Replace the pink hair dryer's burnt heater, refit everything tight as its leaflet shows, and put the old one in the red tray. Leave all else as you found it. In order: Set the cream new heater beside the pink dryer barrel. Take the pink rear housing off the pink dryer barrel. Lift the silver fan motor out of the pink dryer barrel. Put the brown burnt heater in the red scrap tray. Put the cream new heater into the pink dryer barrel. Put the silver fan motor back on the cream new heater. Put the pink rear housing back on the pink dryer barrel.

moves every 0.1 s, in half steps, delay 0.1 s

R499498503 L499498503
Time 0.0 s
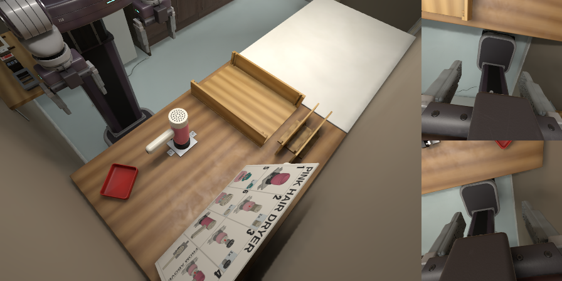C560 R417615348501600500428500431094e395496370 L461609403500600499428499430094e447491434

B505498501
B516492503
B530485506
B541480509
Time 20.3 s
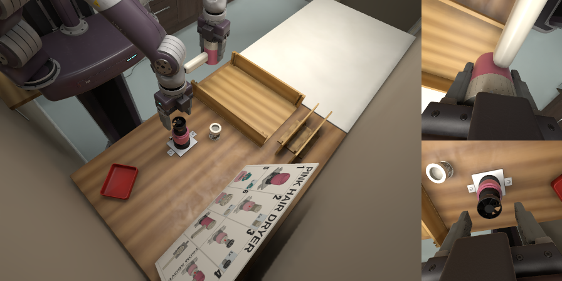C560 R478633347500600500431500428072e426532360 L505625412500600500416500554058e463516431

hold
R497498499
hold
R499504503
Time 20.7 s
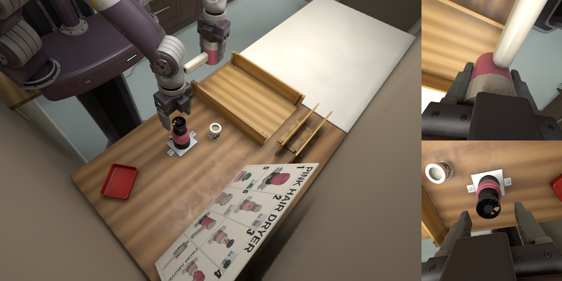C560 R478633347500600500431500428072e426532360 L505625411500600500416500554058e463516431

R501518506
R504532507
R503540505
R499538503
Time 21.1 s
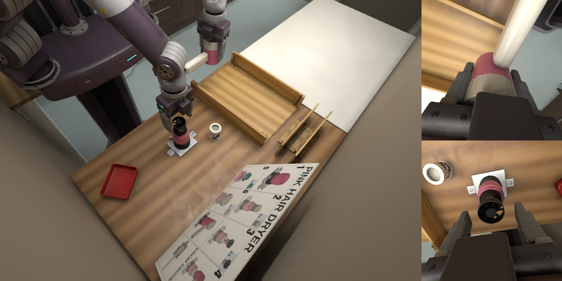C560 R479638348499600500431500428072e428534360 L505625411500600500416500554058e463516431

R496530502
R496518500
hold
R497500499
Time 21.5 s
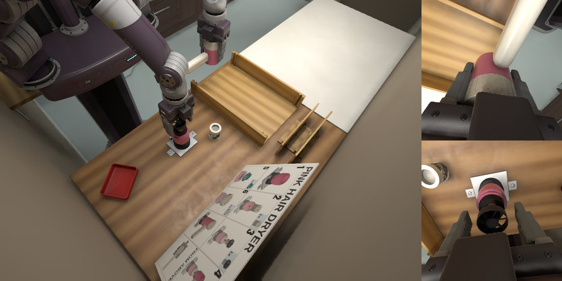C560 R479644348500600500431500428072e431538360 L505625411500600500416500554058e463516431

hold
hold
R498498501500500500465
hold
hold
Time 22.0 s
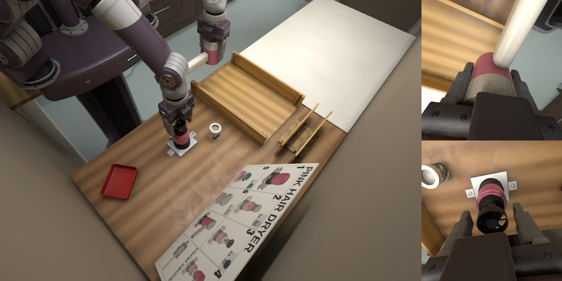C560 R479644348500600500431500428052e431538360 L505625411500600500416500554058e463516431

hold
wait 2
R497486499
R497466499
R487454497
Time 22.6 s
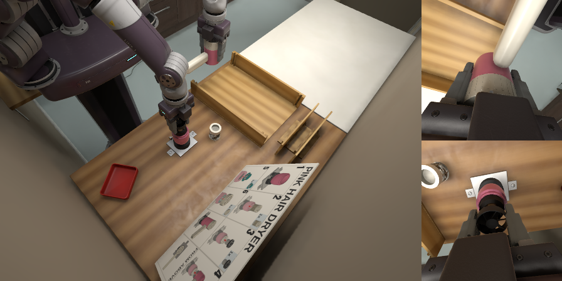C560 R479643348500600500431500428043e431538360 L505625411500600500416500554058e463516431

R469456491
R444468481500500500500
R419480471
R410494467
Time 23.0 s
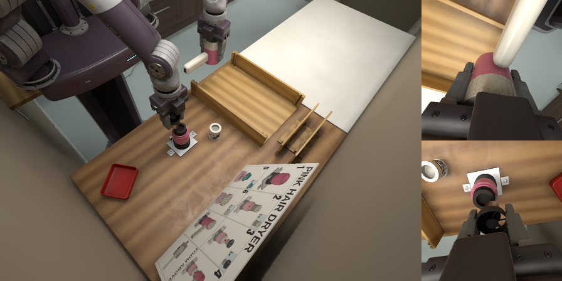C560 R473635346500600500431500428043e424531360 L505625412500600500416500554058e463516431

R415508468
R429528475
R442552482
R458574487
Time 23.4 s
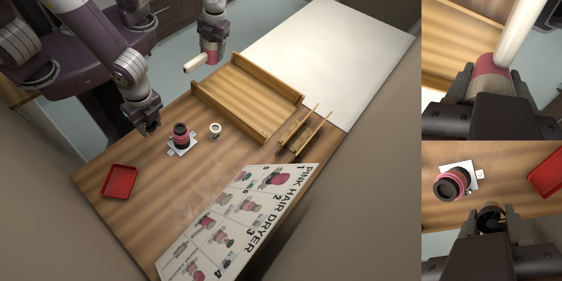C560 R456637339500600500431501428043e416527356 L505625411500600500416500554058e463516431

R471594490
R479600495
R488594499
R494574501
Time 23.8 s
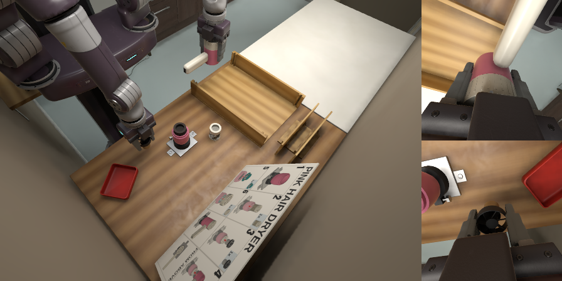C560 R450656337499600500431500428043e423537350 L505625411500600500416500554058e463516431

R496552502
R498530501
hold
R498502501
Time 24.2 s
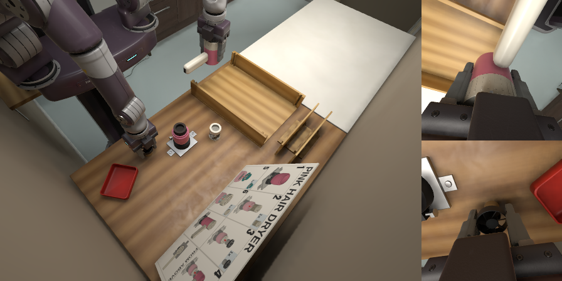C560 R449668337500600500431500428043e429546347 L505625411500600500416500554058e463516431

hold
hold
R498500501502500499529 L497498499
hold
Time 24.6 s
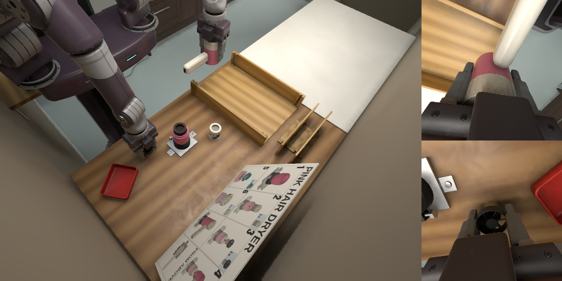C560 R449669337500600500431500428043e429546347 L505625411500600500416500554058e463516431

R498502501500500500500
hold
R498486501
R498466501
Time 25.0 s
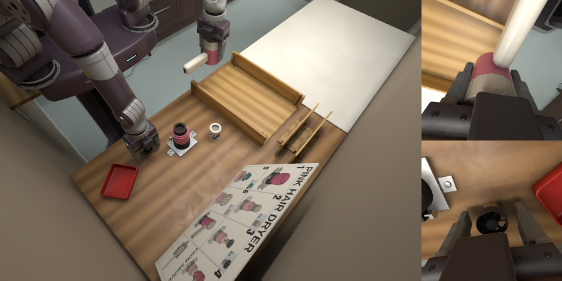C560 R449669337500600500431500428072e429546347 L505625411500600500416500554058e463516431

R498442501
R500422500
R506410504
R516410505
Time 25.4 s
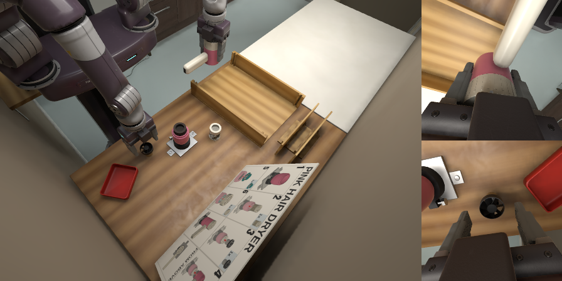C560 R450656337501600500431500428072e423538349 L505625411500600500416500554058e463516431

R528420511
R541438515
R560460522
R577480529
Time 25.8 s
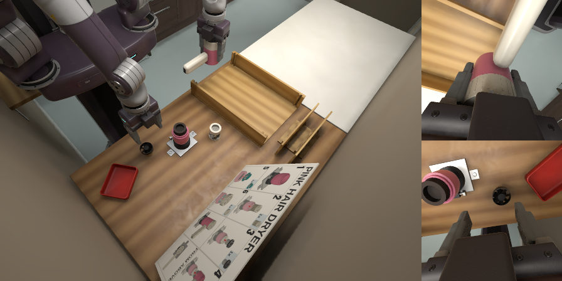C560 R457640340500600500431500428072e417528355 L505625411500600500416500554058e463516431

R585496532
R583508532
R567520527499500498500
R545532518
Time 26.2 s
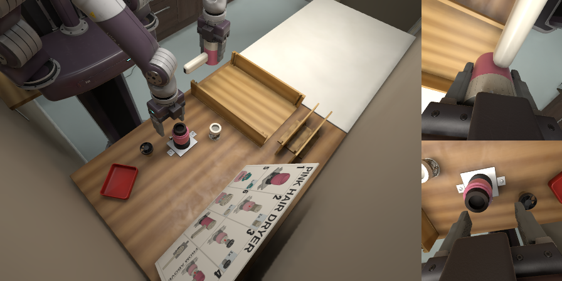C560 R474640346499600500431500428072e426533359 L505625411500600500416500554058e463516431

R522538509
R506538504
R498528501
R497512499
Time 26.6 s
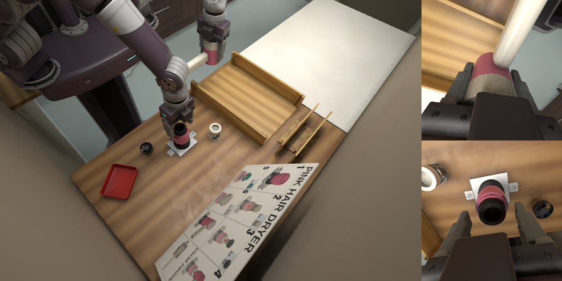C560 R479648348499600500431499428072e432540359 L505625411500600500416500554058e463516431

R497502499
hold
hold
R498498501500500500464
hold
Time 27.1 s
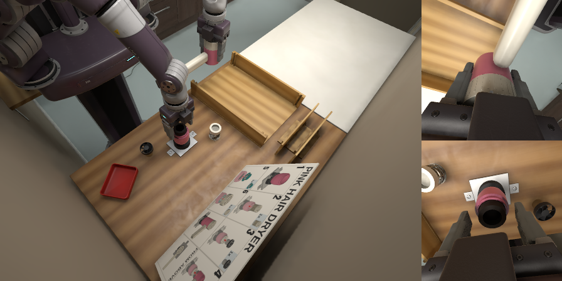C560 R479649348500600500431500428072e433541359 L505625411500600500416500554058e463516431

hold
hold
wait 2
R497488499
R497466499
